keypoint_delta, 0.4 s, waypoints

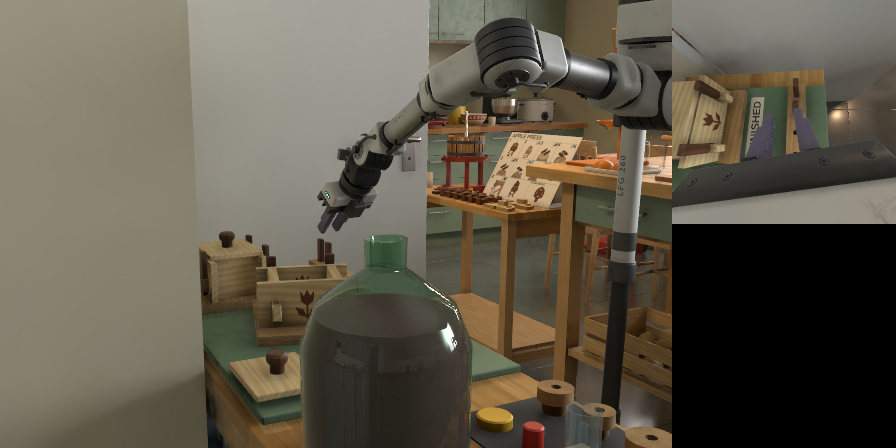R -15 285 1508, -39 75 54, 80 0 59, 27. Base. Camera 432, 0 18 98, 100 1 0

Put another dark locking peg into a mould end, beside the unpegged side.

R483516520524500528535500509 B500500500
